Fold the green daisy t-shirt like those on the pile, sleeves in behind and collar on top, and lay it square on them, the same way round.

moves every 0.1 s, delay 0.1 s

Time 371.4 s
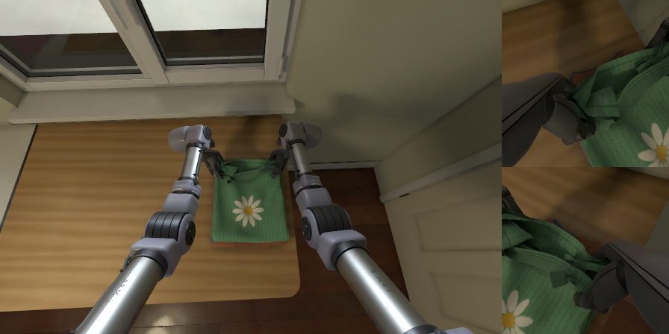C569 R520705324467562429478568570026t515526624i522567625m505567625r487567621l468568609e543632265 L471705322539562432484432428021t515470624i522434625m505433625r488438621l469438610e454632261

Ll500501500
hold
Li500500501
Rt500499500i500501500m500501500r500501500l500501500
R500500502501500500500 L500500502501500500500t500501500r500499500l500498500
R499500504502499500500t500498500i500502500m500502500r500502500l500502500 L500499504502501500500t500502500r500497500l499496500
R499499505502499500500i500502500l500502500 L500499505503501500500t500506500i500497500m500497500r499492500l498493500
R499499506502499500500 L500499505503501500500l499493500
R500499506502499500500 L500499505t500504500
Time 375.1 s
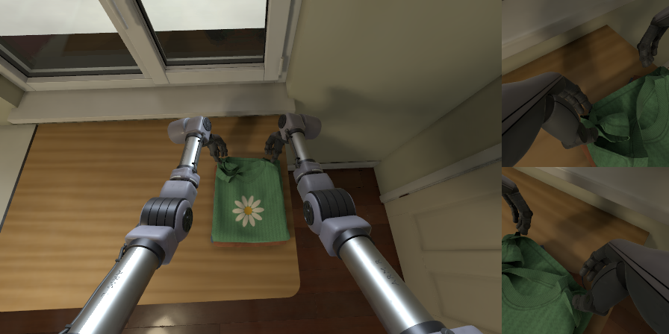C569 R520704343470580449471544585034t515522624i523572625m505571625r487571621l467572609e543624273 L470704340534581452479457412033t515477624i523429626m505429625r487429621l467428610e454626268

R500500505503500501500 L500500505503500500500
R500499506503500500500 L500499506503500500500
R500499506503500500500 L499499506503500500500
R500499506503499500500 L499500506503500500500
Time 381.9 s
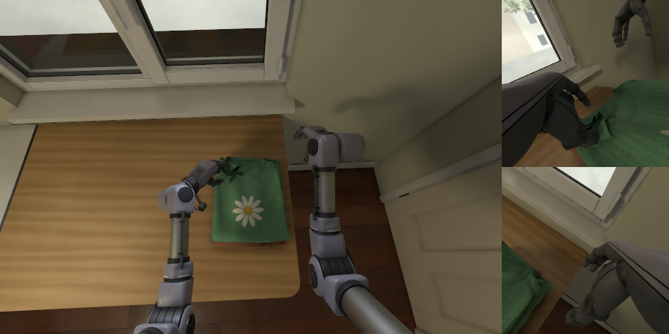C569 R544676337483598494482503598079t514500624i525594626m505594625r485594621l462593608e548648239 L474696319542587524462541417025t515480625i523424626m505456574r489460566l473463559e454653210

L501508497501500501500t500501500i500503500
L501508498502500501500t500490498i499509498m500500499r500500499l500500499
L501508498t500499500i500502500m500500501r500500501l500500501
L502508498501500501500t500498500i500503500r500500501l500500501
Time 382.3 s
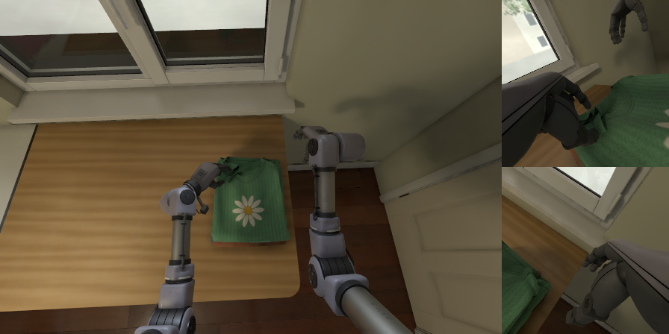C569 R544676337483598494482503598079t514500624i525594626m505594625r485594621l462593608e548648239 L475699319541587526461543418017t515476624i522431625m505456573r489460566l473463559e454653209

L502508499501500502500t500502501i500498501m500500501r500500501l500500501
L501508499i500499500
L501507500500500501500
L501505500500500501500
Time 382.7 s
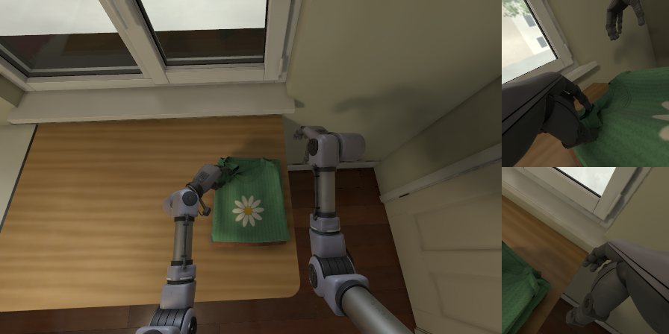C569 R544676337483598494482503598079t514500624i525594626m505594625r485594621l462593608e548648239 L475703318539588527460543419019t515477625i523430626m505456575r489460567l473463560e455653208

hold
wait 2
Lt500498500i500502500
L500501500t500493499i499505499m500500499r500500499l500500499
L500501501t500498500i500501500
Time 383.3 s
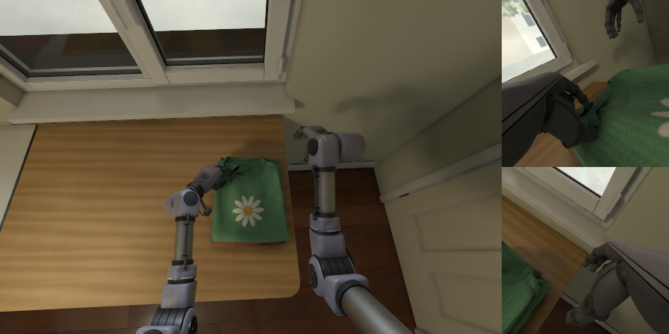C569 R544676337483598494482503598079t514500624i525594626m505594625r485594621l462593608e548648239 L475703318539588527460542419019t515477625i523430625m505456575r489460567l473463560e455653209

L500501501t500496500i500502500
L500501501t500497500i500502501
Lt500496500i500503500m500500501l500500501
L500501501t500495500i500504500
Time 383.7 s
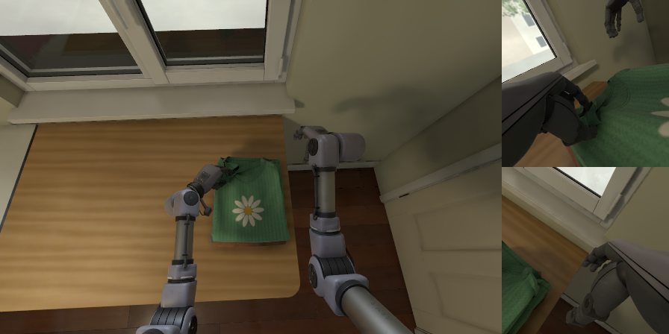C569 R544676337483598494482503598079t514500624i525594626m505594625r485594621l462593608e548648239 L476704318539588527460542419012t515472624i522433625m505456574r489460566l473463559e455653209

Li500505500
L501501501t500496500
Lt500496500i500505500
L501501501t500496500i500505500
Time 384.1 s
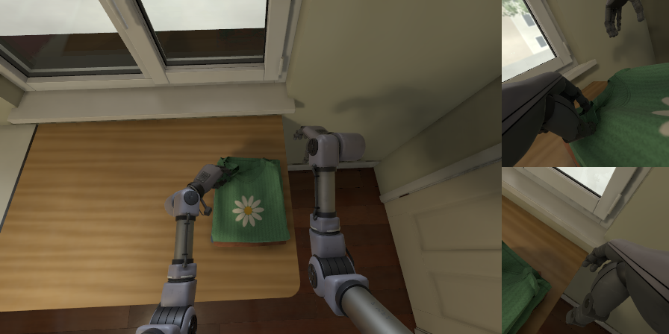C569 R544676337483598494482503598079t514500624i525594626m505594625r485594621l462593608e548648239 L476704319539588527460542419005t515467624i522438626m505456575r489460566l473463560e455653209

Lt500496500i500505500
Lt500495500i500505500
Lt500495500i500506500
Lt500495500i500506500
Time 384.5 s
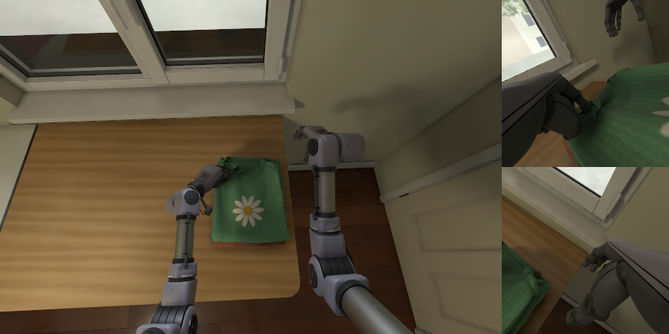C569 R544676337483598494482503598079t514500624i525594626m505594625r485594621l462593608e548648239 L476705319539588527460542419000t515463625i521444626m505456575r489460566l473463560e455653210

Lt500495500i500506499
Lt500493500i499508498
Lt500492499
Lt501488496i499513496m500500499l500500499
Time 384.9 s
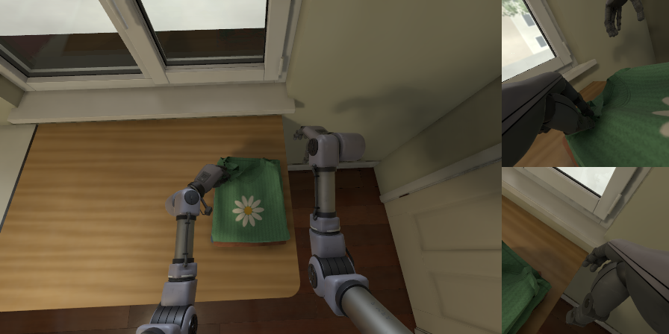C569 R544676337483598494482503598079t514500624i525594626m505594625r485594621l462593608e548648239 L476705319539588527460542419000t515461626i521446627m505456575r489460566l473463560e455653210

Lt504473489i498525488m500500497r500500498l500500498
Lt506461480i497536478r500500497l500500497
Lt507460479i497538476m500500497
Lm500500497r500500497l500500497
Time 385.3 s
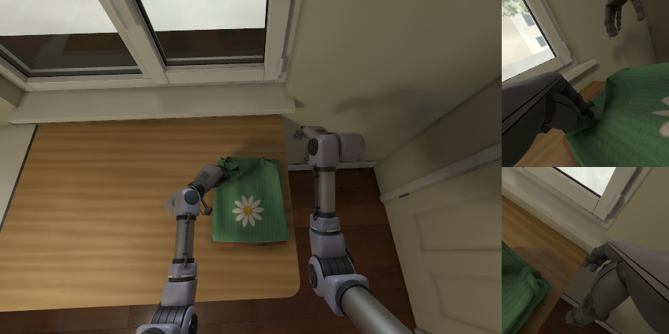C569 R544676337483598494482503598079t514500624i525594626m505594625r485594621l462593608e548648239 L476705319539588527460542419000t513460626i521448626m505456573r489460565l473463559e455653210

Lt511466482i497534478m500500497r500500497
Lt511474486i499516487m500500497l500500498
L500498501499500500500t510477488i499513490m500500497r500500497l500500498
L499496502497500500500m500500497l500499498
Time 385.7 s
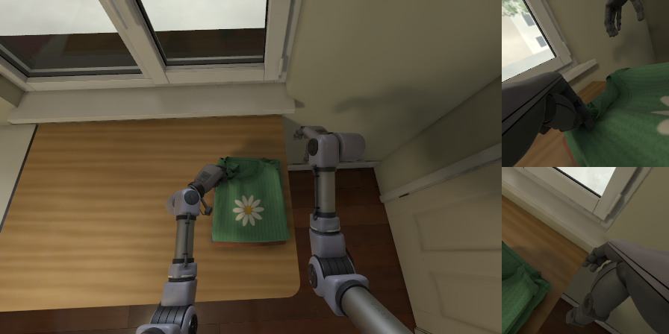C569 R544676337483598494482503598079t514500624i525594626m505594625r485594621l462593608e548648239 L476705319539588527460542419000t508445619i519470616m505454570r489460560l473463555e455653210

L500493504495499499500m500500497r500499497l500499498
L500493505494499499500l500499498
L500493505494499499500m500501498
L499494506494499499500m500501498r500499499l500499499
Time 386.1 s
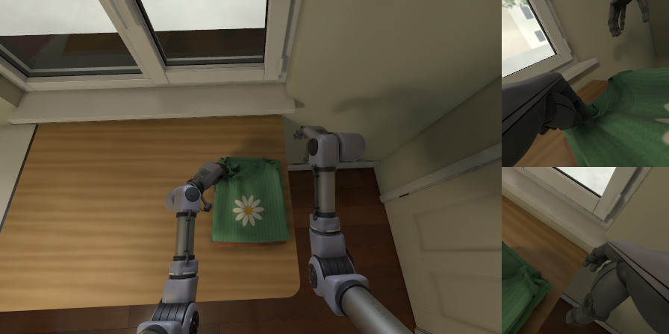C569 R544676337483598494482503598079t514500624i525594626m505594625r485594621l462593608e548648239 L476702320539589522461538416000t508443619i519468617m505451569r488459557l473462553e456653212

L499495506493499499500l500499499
L500495506493499499500r500499499
L500495507493499499500r500499499l500499499
L499497507493499499500
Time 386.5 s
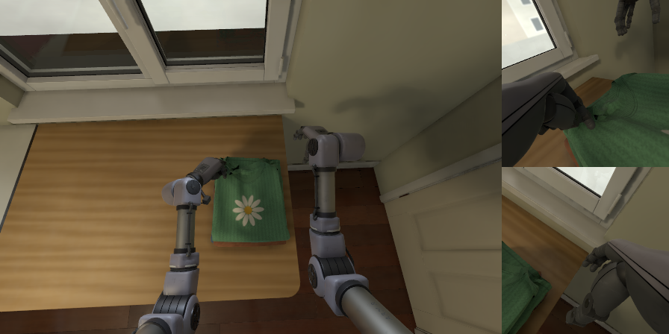C569 R544676337483598494482503598079t514500624i525594626m505594625r485594621l462593608e548648239 L476700322541590514463530412000t508443619i519468617m505450569r488458556l472461551e457652216

L499497509492499499500
L499497508493499499500t507513505i501482508m500503500r500500502l500501502
L500498507494499499500m500505502r500502505l500502504
L500499504m500505503r500502507l501502506
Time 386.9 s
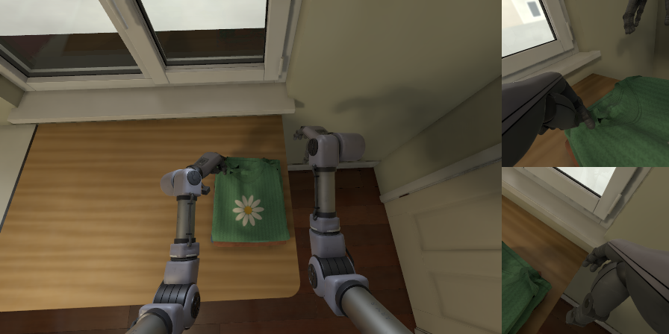C569 R544676337483598494482503598079t514500624i525594626m505594625r485594621l462593608e548648238 L475699325542591505465521409000t508445620i519466618m505451569r488457556l472460551e456651222

L500499503498500500500t508479488i499517489m500502499r500500501l500500501
Lt506486493i499511495m500500497r500499497l500499498
Lt504496498i500501500m500500497r500500497l500500498
Lt504506503i501491504m500500497r500499497l500499498
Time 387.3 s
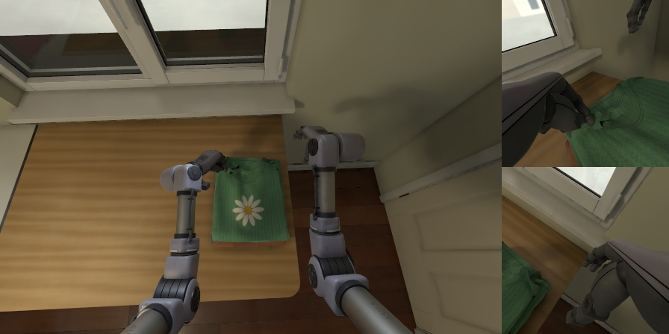C569 R544676337483598494482503598079t514500624i525594626m505594625r485594621l462593608e548648239 L475698326542591501465518408000t510447620i520462620m505454569r488458559l473461554e456651225

Lt503509504i501489503m500501498r500499500
Lt503507504i501490503m500502501r500501503l500500502
Lt503506503m500502504r500502506l500501505
Lt503505502i501492502m500501505r500502506l500502505
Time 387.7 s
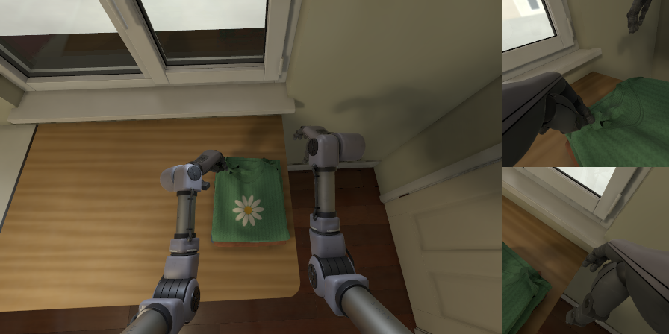C569 R544676337483598494482503598079t514500624i525594626m505594625r485594621l462593608e548648239 L475698326542591502465518408000t509453623i520457623m505455567r488458558l472461553e456651225

Li501492502m500500504r500501505l500501504
Li501492502m500500503r500500503
Lt502505501i501492502m500500502
Lr500500501l500500501
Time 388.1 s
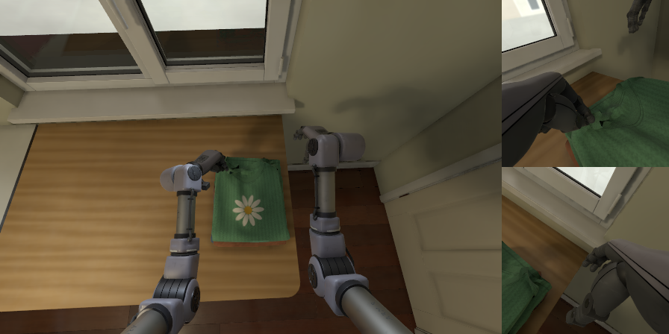C569 R544676337483598494482503598079t514500624i525594626m505594625r485594621l462593608e548648239 L475698326542591502465518408000t509453623i520457623m505456573r489460565l473462559e456651225

Li501492502m500500501
hold
Lt501505502i501491502
hold
hold
Li501492502
hold
Lt501503501
Li501492502
Li501492502
hold
hold
hold
Lt501503501
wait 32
L500501501
L500502502499500500500
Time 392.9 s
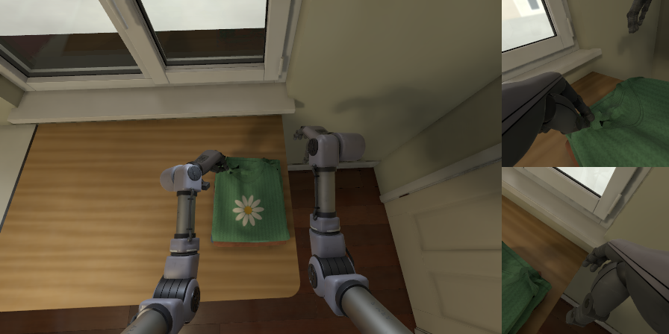C569 R544676337483598494482503598079t514500624i525594626m505594625r485594621l462593608e548648239 L475698326542591502465518408000t508457624i520454624m505456574r489460566l473462559e456651225

L500503504498499500500
L500503506498499500500t503490498i500506497
L500503506498499500500t505477491i499519489m500500497r500500498l500500498
L499503505498500500500t508466483i498528480r500500497
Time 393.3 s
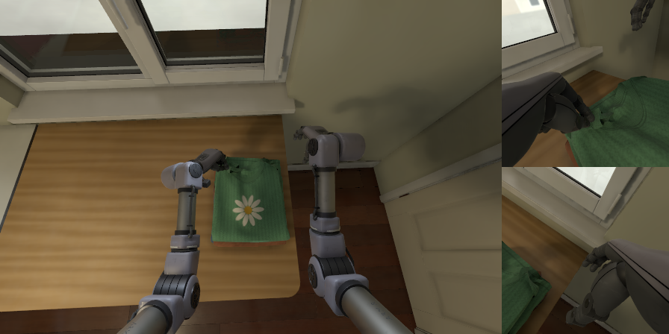C569 R544676337483598494482503598079t514500624i525594626m505594625r485594621l462593608e548648239 L476700328543591500466516407000t509455624i520456623m505456574r489460566l473462559e456650227

L499503505498500500500t509467482i498527480m500500497l500500497
L500502505497499500500t509473485i499519486m500500497r500500497
L500502505497499500500i499515489m500500497r500500497l500500498
L500502506498499500500m500500497l500500498
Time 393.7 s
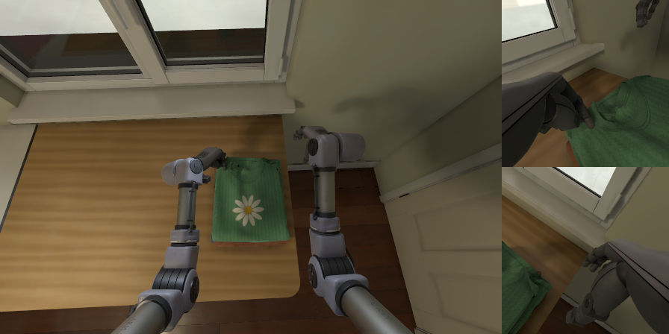C569 R544676337483598494482503598079t514500624i525594626m505594625r485594621l462593608e548648239 L475701330543590497467512406000t508445620i519467617m505453571r489460562l473462556e455649230

L499503506498499500500m500500497r500500497l500500498
L500503505497499500500t510477488i499516488m500500497l500499498
L500503506497499500500m500500497r500499497l500499498
L500502506497499500500t510478488l500499498
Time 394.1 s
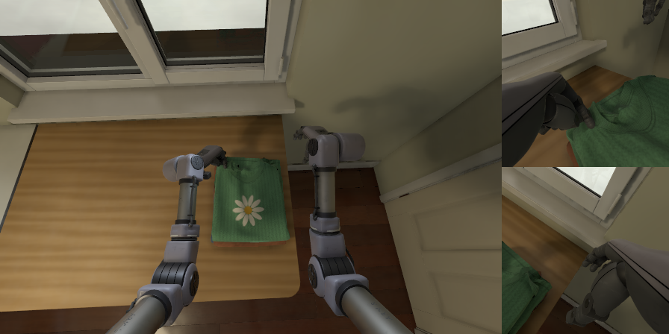C569 R544676337483598494482503598079t514500624i525594626m505594625r485594621l462593608e548648239 L475702332543590494468509406000t508444619i519467617m505451570r489460559l473462554e455648234

L500502506497499501500m500501498r500499498l500499498
L500502506497499501500t511477487m500501498r500499499
L500502506497499500500r500499499l500499499
L499502506497499500500r500498499l500499499
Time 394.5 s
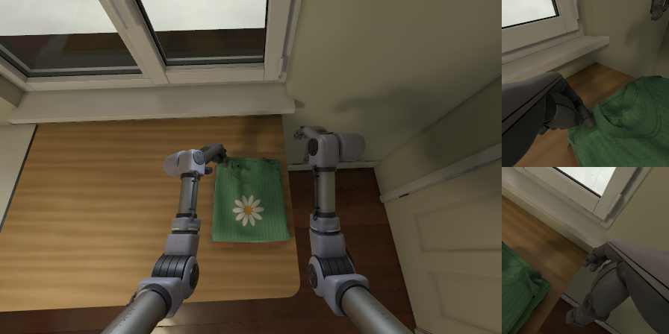C569 R544676337483598494482503598079t514500624i525594626m505594625r485594621l462593608e548648239 L475703334542590491469505405000t508443620i519467618m505450570r488459557l472461552e455647238

L499502506m500501498
L500502506498500500500
L500501506498500500500
L500501506498499500500
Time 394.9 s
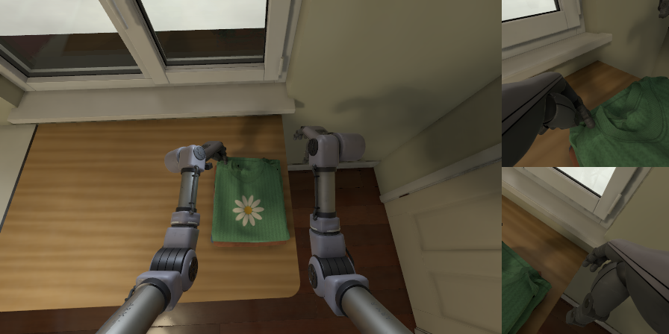C569 R544676337483598494482503598079t514500624i525594626m505594625r485594621l462593608e548648239 L475704337543590488470501405000t508443619i519467618m505450570r488457556l472460551e455645242

L500501506498499501500
L500501506498500501500
L500501507498500501500
L500501507498500501500
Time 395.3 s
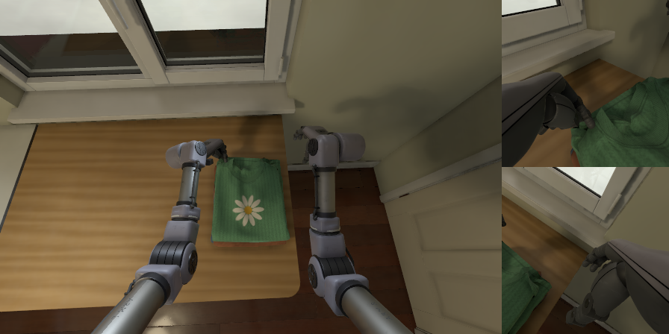C569 R544676337483598494482503598079t514500624i525594626m505594625r485594621l462593608e548648239 L475704339542589485471498404000t508443619i519467618m505450570r488457556l472460551e454643245

L500501505498500500500
L500500505498500500500
L499500504
hold
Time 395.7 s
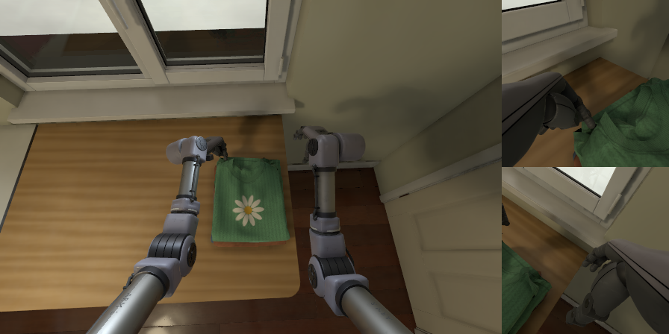C569 R544676337483598494482503598079t514500624i525594626m505594625r485594621l462593608e548648239 L475705342542589482471495405000t508443619i519467618m505450570r488457556l472460551e454641250

hold
hold
Lt507514505i502483508m500503500r500501502l500501502
Lm500505502r500502505l500502505
Lt509483491i499515490r500502506
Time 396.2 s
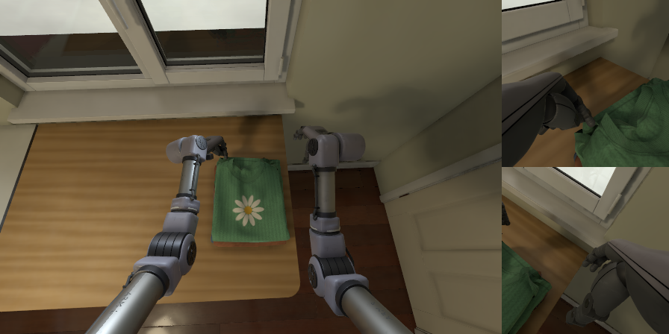C569 R544676337483598494482503598079t514500624i525594626m505594625r485594621l462593608e548648239 L475704342542589483471495404000t509448621i520461621m505451570r488457557l472460552e454640250

Lt509470485i498527481m500502499r500501502l500500501
Lt509471485m500500497r500499498l500499498
Lt510474486i499521484r500499497
Lm500500497r500499497l500499498
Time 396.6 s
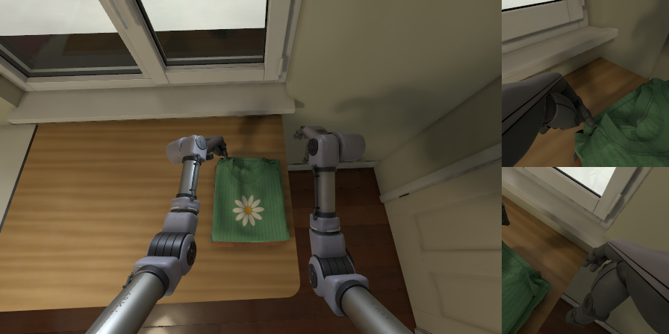C569 R544676337483598494482503598079t514500624i525594626m505594625r485594621l462593608e548648239 L475704342542589483471495404000t508445620i519465619m505452571r488458559l472461554e454640250

Lm500500497r500499498l500499498
Li499517487r500499498
Lm500500498
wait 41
R500499499t501499500i500501500m500501500r500501500l500501500 L500497501t509480489i499514490m500501499
R500499498t501498500i500502500m500502500r500502500l500502500 L500492502501499500500t509492497i500503498m500502500r500502504l500502503
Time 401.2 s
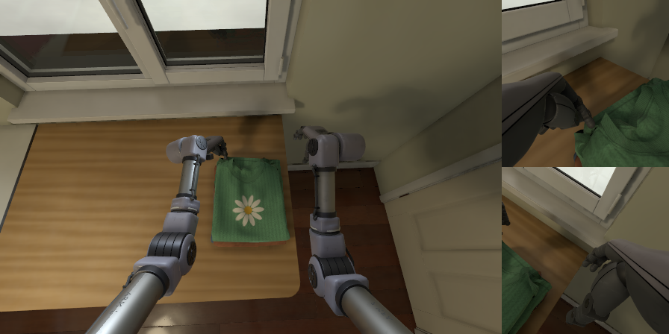C569 R544676337483598494482503598079t514500624i525594626m505594625r485594621l462593608e548648239 L475704342542589483471495404000t508444620i519467618m505450570r488457556l472460551e454640250

R501498497i500502500 L499487503t505509503i501487506m500504502r500503507l501503506
R502498496t500498500i500502500l500501500 L498485502501499501500t503511504i501486506m500506505r500501506l500501505
R502497496t500498500i500502500m500502500r500502500l499503499 L497483502502499501500t502513503i501486505m500505504r500501506l500501505
R502497495 L497484501502499501500t505511503m500503502l500500503
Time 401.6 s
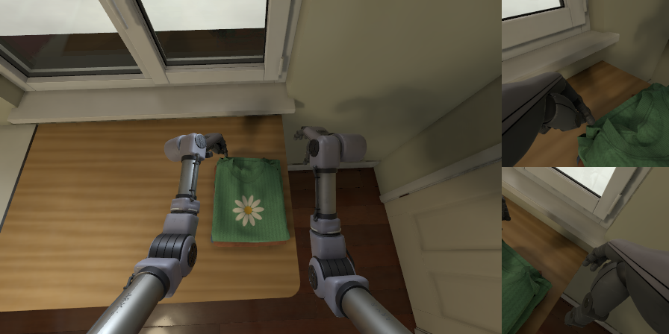C569 R545676336483598494482503598083t515498624i525595626m505596625r485596621l462593608e549648238 L474701343542590484472496404000t509447621i520461621m505452571r489459561l473462555e454641249

R501496495t500499500i500501500m500502500r500502500 L496485499501499501500t505513502i501487503r500501503
R501497496500501500500t500498500i500502500m500502500r500502500l500501499 L495485498501498501500t503508502i501491503l500500501
R502496496l500502499 L494485497502498501500t502511502i501487504
R502496495501501500500 L492486495501499502500i501488504
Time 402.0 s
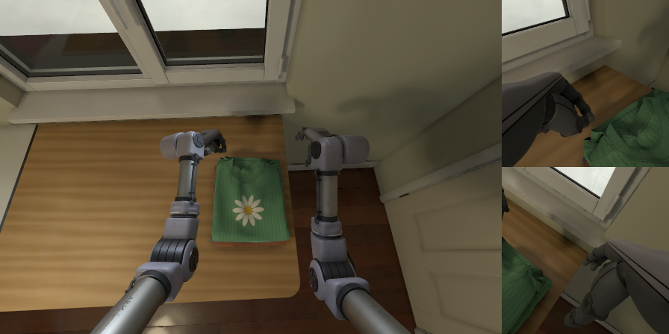C569 R545674334483598494483503598087t515496624i525598626m505598625r485598621l462595607e549649236 L473693343540591487474498403000t510454621i520455622m505457574r489460566l473462559e455642246

R502496495t500499500i500501500m500501500r500501500 L492487493501499502500t501514502i501485504
R502496495501501499500t500499500i500501500m500502500r500502500l499503498 L490486493501498502500t502505501i500495501
R502496495t500499500 L490486491501498502500t502505500i500496500
R501496495501501499500t500499500i500501500m500502500 L489486491501498503500t502502501
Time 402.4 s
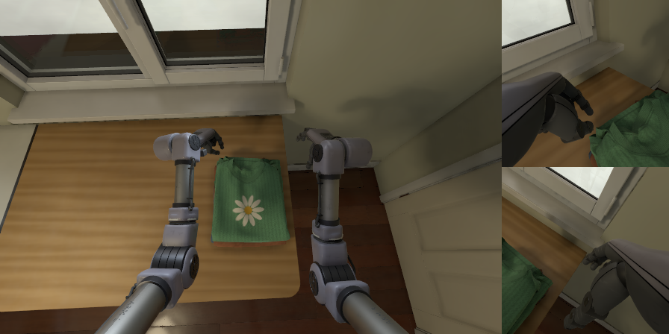C569 R546672332483599496484502599091t515494624i525600625m505599625r484600621l462595607e549650234 L469687341538592490477499403001t512466623i521441626m505457574r489460566l473462559e455644242

R502496496r500501500l499504498 L489488491501499503500t501505501i500495500
R502497495500501499500t500499500i500501500m500501500r500501500 L490488491501499503500t501502500i500498500
R502496495 L490488491501498503500t501504500i500496500
R502496495501500499500t500499500i500501500m500501500r500501500 L490489491501498503500t501500500i500500499
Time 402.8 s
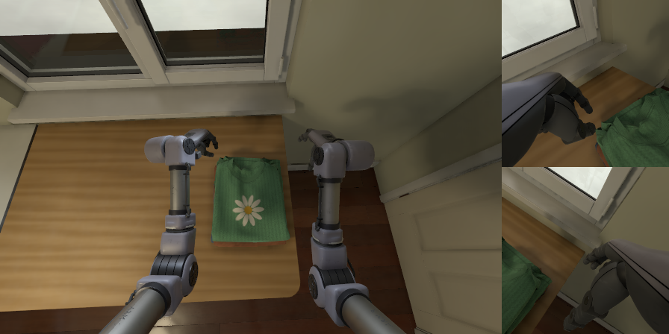C569 R547671330485599497485501599094t515492624i525601625m505601625r484601621l462596606e548650233 L464682337534594493479500402007t514469624i522438626m505457574r489460566l473462559e455646238

R502497495501500499500 L490490491501498503500t501503500i501497499
R502497495t500499500i500501500m500502500r500502500l499503498 L490490491501498503500t500501500i500499500
R501497495500501499500m500501500r500501500 L490490491501498503500t500505500i500495500
R502497495t501499500i500501500m500501500r500501500 L490491490500498503500t500502500i500498500
